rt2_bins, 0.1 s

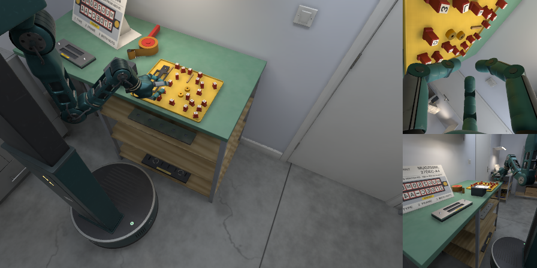R 368 -217 1029, 82 -29 -49, 52 2 85, 25, tips 0 -25 151, 16 9 151, -17 10 151. Base. Camera -308 -682 1836, 53 20 -82, 43 -90 5

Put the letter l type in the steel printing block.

0 130 128 128 148 118 102 236 128 129 129 129 129 129 127 128 129 128 128 128
